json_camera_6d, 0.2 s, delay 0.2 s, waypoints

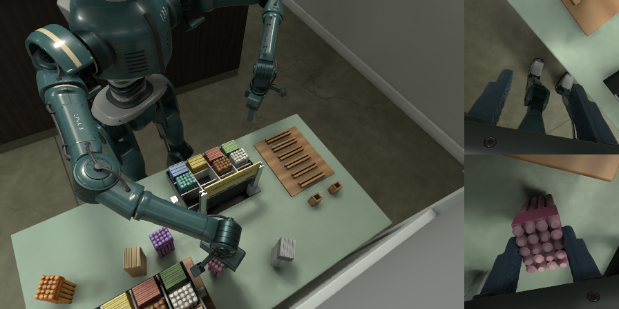R -35 296 813, -10 55 83, -83 -51 23, 42. L 83 -166 1121, -11 53 84, -39 75 -53, 60. Base. Camera 957, 10 -54 -83
{"right": {"position": [-0.035, 0.296, 0.813], "rotation": [-0.546, 0.668, -0.506, -0.831, -0.506, 0.228], "gripper": 0.042}, "left": {"position": [0.083, -0.166, 1.121], "rotation": [0.914, 0.386, -0.128, -0.392, 0.752, -0.530], "gripper": 0.060}, "base": [0.000, 0.000, 0.000]}

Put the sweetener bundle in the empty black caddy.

{"right": {"position": [-0.035, 0.292, 0.806], "rotation": [-0.555, 0.665, -0.500, -0.825, -0.514, 0.232], "gripper": 0.036}, "left": {"position": [0.083, -0.166, 1.121], "rotation": [0.915, 0.381, -0.134, -0.390, 0.750, -0.535], "gripper": 0.060}, "base": [0.000, 0.000, 0.000]}
